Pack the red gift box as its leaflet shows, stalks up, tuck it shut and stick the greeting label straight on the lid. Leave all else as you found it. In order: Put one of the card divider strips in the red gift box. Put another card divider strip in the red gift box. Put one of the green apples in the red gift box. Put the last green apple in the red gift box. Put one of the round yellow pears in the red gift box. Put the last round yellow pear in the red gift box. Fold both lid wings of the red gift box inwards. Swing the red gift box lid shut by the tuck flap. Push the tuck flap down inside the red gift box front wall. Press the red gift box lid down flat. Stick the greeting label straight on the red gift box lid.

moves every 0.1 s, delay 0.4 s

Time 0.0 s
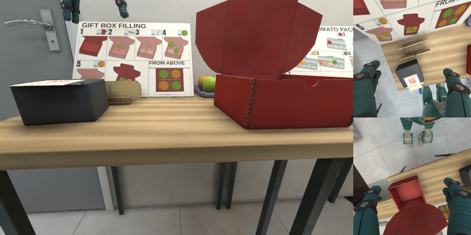C518 R536453292500600500403500523126t500425646i512574647m488574647e603414267 L452467355500600499597500477126t500575645i512426647m488426647e403426303 E513519

hold
R500498500 L500498500
R500493499e500504508 L500493500e499502503
R500487499e499503512 L500486499e499500505
R500482500e498497511 L500481500501500500500e499494504
R500477500e497492509 L500476500e501489503
R500472499501500500500e495488507 L500471499e503486503
R500473499e495486505 L500473499e503485502
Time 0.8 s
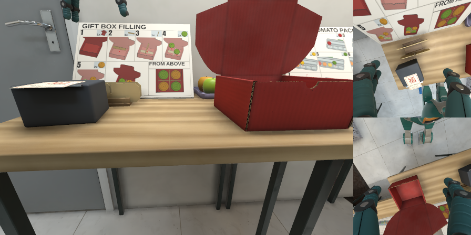C518 R536453292500600500403500523126t500425646i512574647m488574647e603416268 L452466355500600500597500477126t500575645i512426647m488426647e402428304 E513519

R500477499e496484502 L500477500e502483501
R499477500e496483501 L500476500e502481500
R500477500e496482500 L501476500501500500500e503481499
R500480500e498484499 L500480500e501482499
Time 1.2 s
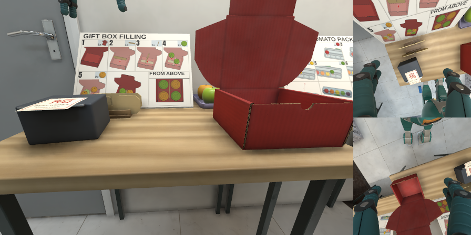C518 R536451291500600501403500523126t500425646i512574647m488574647e602422271 L452463354500600500597500477126t500575645i512426647m488426647e403432304 E513519

R500479499e497483499 L500479499e502482498
R499480499501500499500e497482498 L500479500e502481498
R500479499e497481497 L500478500e502480498
R500477499e498480495 L500476499e502478496
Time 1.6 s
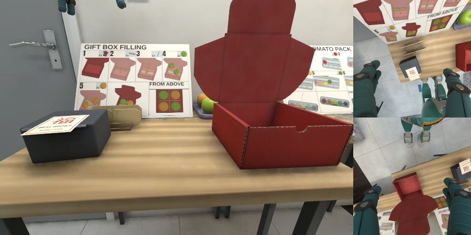C518 R535450289500600501403500523126t500425646i512574647m488574647e600424271 L452463353500600501597500477126t500575645i512426647m488426647e404434303 E513519

R500479500e498481494 L500478499e503477496
R500480500e497482494 L500480500e503479495
R500480500e497482493 L500480501e504479495
R500484500e497486494 L500485500e505483495
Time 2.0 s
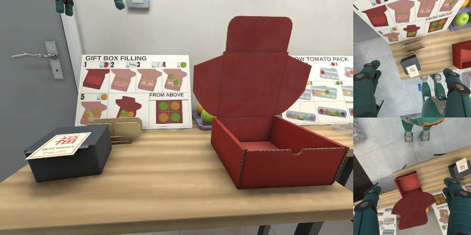C518 R535451288501600502403501524126t500425646i512574647m488574647e598427268 L451464351500600501597500477126t500575645i512426647m488426647e404436301 E513519

R500487501e497489494 L501488501e505485495
R500489502499500501500e497490493 L501491502500500500500e506487495
R501497503e498496494 L500499502499500500500e507493497
R501502504499500500500 L500504502499500500500e504499499
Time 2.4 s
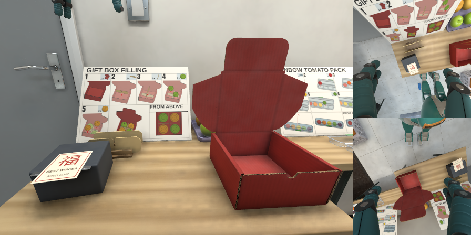C518 R535453286501600502403501523126t500425646i512574647m488574647e597429265 L451466350500600501597500477126t500575645i512426647m488426647e406438298 E513519

R500503502499500500500 Le502503502
R500502501 L500503501
hold
hold
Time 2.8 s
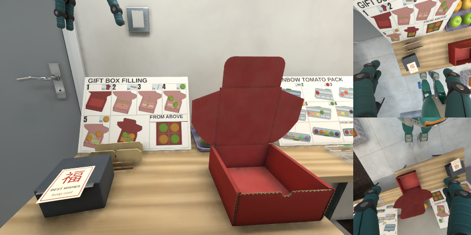C518 R535460286500600501403500523126t500425646i512574647m488574647e595436261 L451473350500600500597500478126t500575645i512426647m488426647e408443295 E513519

L500498499500500500500 E502505
E510525
L500499500 E520552
E527570
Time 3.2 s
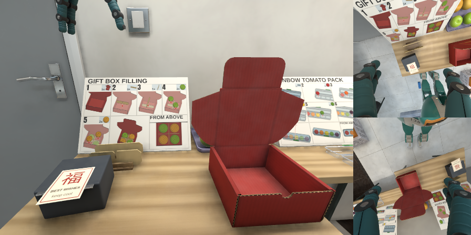C518 R535461287500600499403500523126t500425646i512574647m488574647e595436261 L451474350500600499597500477126t500575645i512426647m488426647e409443295 E513519

E526566
E517544
hold
hold
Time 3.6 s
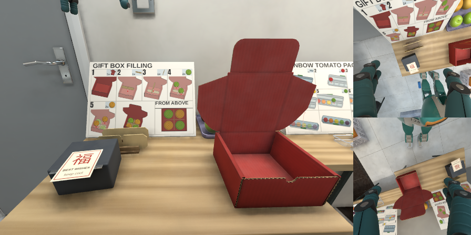C525 R538458286500600500404500528126t500425646i512574647m488574647e597434257 L457471353500600499596500473126t500575645i512426647m488426647e412441301 E516526

hold
hold
hold
hold
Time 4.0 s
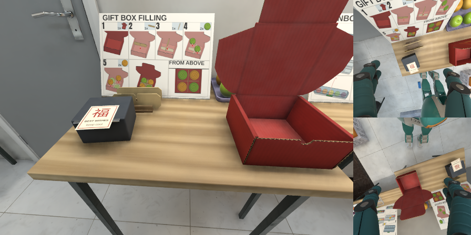C536 R542454284500600500407500536126t500425646i512574647m488574647e599430251 L467467357500600499594500465126t500575645i512426647m488426647e418437309 E520537

B502499499
B510495494
B523488485
B536480476
B545475470
B549472468
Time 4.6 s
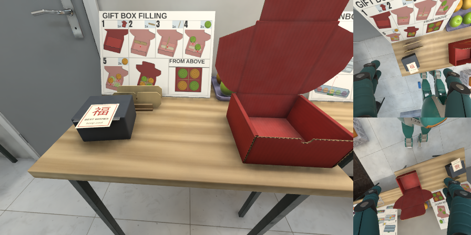C536 R542454284500600500407501536126t500425646i512574647m488574647e599429251 L467467357500600499594500465126t500575645i512426647m488426647e418436309 E520537

B548473469
B542477473
B531484479
B517491488
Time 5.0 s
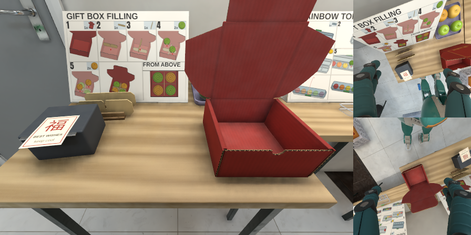C536 R542454284500600500407500536126t500425646i512574647m488574647e596429250 L467467357500600499594500465126t500575645i512426647m488426647e414436306 E520537

hold
hold
hold
hold
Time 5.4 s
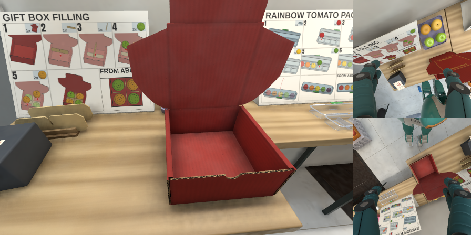C536 R542454284500600499407500536126t500425646i512574647m488574647e597429250 L467467357500600499594500465126t500575645i512426647m488426647e416436307 E520537

hold
hold
hold
hold
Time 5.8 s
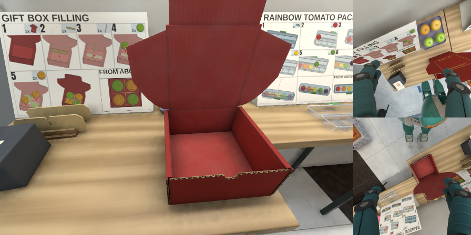C536 R542453284500600500407500536126t500425646i512574647m488574647e599429251 L467467357500600499594500465126t500575645i512426647m488426647e419436309 E520537

hold
hold
R505507503500493500500t500508500i500492500m500492500e504501497 L495510496500492500500t500492500i500509500m500509500e489500496
R509513505501485499500t500512500i500488500m500488500e509501493 L489519491500485500500t500488500i500512500m500512500e479500493
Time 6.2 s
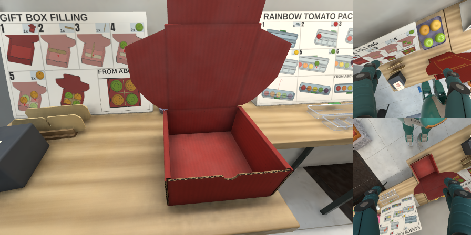C536 R542454284500600500407500536126t500425646i512574647m488574647e599429251 L467467357500600499594500465126t500575645i512426647m488426647e418436309 E520537

R511515506501482499500t500511500i500489500m500489500e510501491 L485523488499482500500t500489500i500511500m500511500e475503492
R512515506501482499500t500509499i500490499m500490499e510500491 L486523488499481500500t500491499i500511499m500511499
R512515507501482499500t500507500i500489500m500489500e510500490 L486523489500481500500t500493500i500511500m500511500
R512516507501482499500t500506500i500489500m500489500e509500491 L486525490499481500500t500494500i500511500m500511500
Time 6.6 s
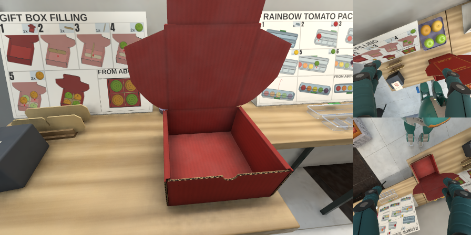C536 R543456285500600500404501529123t500429646i512569647m488569647e599430251 L465470356500600499596500472123t500571646i512431647m488431647e417436308 E520537

R512515506501482499500t500506500i500488500m500488500e509500491 L486523490499481500500t500494500i500512500m500512500
R512516506501482499500t500507500i500489500m500489500e508500492 L487523489499482500500t500493500i500512500m500512500
R512515506501482499500t500507500i500489500m500489500e508499491 L487523489500482500500t500492500i500512500m500512500
R511515506501483499500t500508500i500488500m500488500e507500492 L486523489500481500500t500492500i500512500m500512500
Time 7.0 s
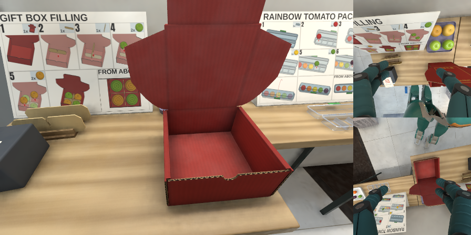C536 R548463287502600501400502502097t500441646i512555647m488555647e603430247 L459480351500600499600500500097t500559646i512445647m488445647e406439305 E520537

R512515506501483499500t500508500i500488500m500488500e507504494 L486523489499481500500t500491500i500512500m500512500
R512516507501482499500t500509500i500488500m500488500e508509496 L486523489499482500500t500491500i500512500m500512500
R512516507501482500500t500509500i500488500m500488500 L487524489499482500500t500491500i500512500m500512500
R512516506500482499500t500509500i500488500m500488500 L487523490499481501500t500490500i500512500m500512500
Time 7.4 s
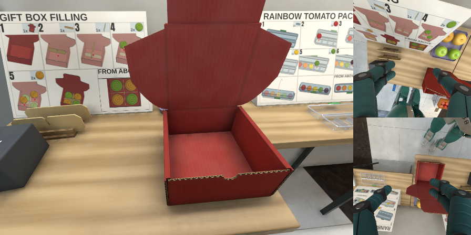C536 R553469290503600503403503476077t500449646i512542647m488542647e607430243 L454490347500600499596501527075t500551646i512459647m488459647e398441301 E520537

R512515506501482499500t500512500i500488500m500488500 L486523490499481501500t500488500i500512500m500512500
R512516506501482499500t500512500i500494500m500494500 L486523489500482500500t500488500i500505500m500505500
R511516506501482499500t500512500i500495500m500495500 L486523489500482500500t500488500i500505500m500505500
R511516507501483499500t500513500 L487523489500481500500t500487500i500502500m500502500
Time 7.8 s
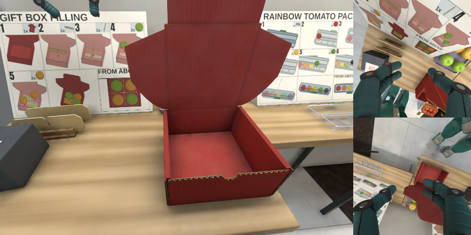C536 R559476293502600504413504451053t500459646i512529647m488529647e610433241 L448500342500600498585502553051t500541646i512472647m488472647e391443297 E520537

R512516507501483499500t500504499i500495499m500495499 L487523489499481500500t500493498i500508498m500508498
R512516506501482499500t500513495i500488496m500488496 L486523490499481500500t500497500i500501500m500501500
R512515506501482499500t500503499i500498499m500498499 L486523490500482500500t500494498i500504499m500504499
R512515506501482499500t500512497i500493498m500493498e505507495 L486523489500482500500t500486495i500508497m500508497
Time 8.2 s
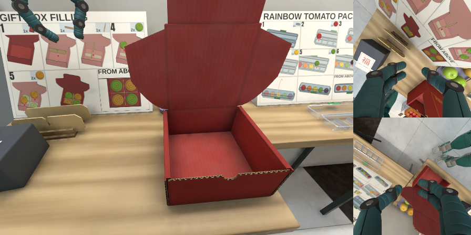C536 R563483295502600506429506430030t500472646i512520647m488520647e613438240 L442510338499600497567502574029t500527646i512481647m488481647e386445292 E520537

R512516506501482499500t500498502i500506502m500506502e505507495 L487523488499481500500t500499500i500499500m500499500
R512516507501482499500t500498502e505508496 L487523489499481501500t500503502i500496501m500496501
R512517507500482499500 L487524489499481501500
R512515507501483499500 L487523490500482500500
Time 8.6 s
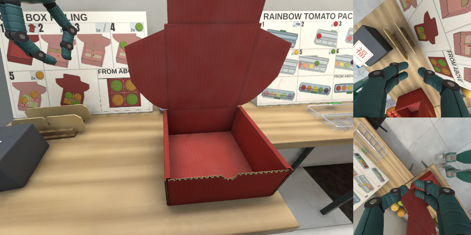C536 R569490298502600508450507414014t500482644i512513645m488513645e616443239 L436520333500600497544503590017t500519645i512485646m488485646e381446288 E520537

R512515506501483499500 L486523490500482500500
R512516506501482499500 L486523489499481500500
R511515506501483499500 L487521490500482500500
R510513505501485499500 L489519491500485501500
